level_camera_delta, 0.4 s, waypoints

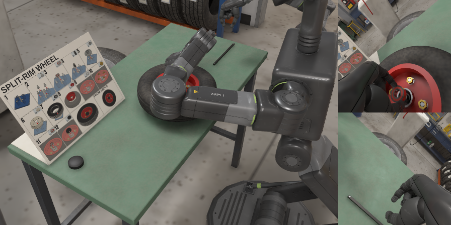R 261 773 1471, -1 100 0, -92 0 39, 10, tips 15 29 124, 15 64 125, 6 43 74, -10 41 66, -21 39 60. L 33 815 1128, 1 100 0, 84 -1 -54, 17, tips 15 -25 124, 15 -69 125, 6 -45 63, -10 -43 56, -22 -42 51. Base. Camera 940, 0 66 75, 100 0 0

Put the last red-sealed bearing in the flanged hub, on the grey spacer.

R501500501500500500499t500500500i499500500m500500499r500500500l500500500 L496521497500500500484t501491498i501508498m500501501r500500500l500500500 B500500500
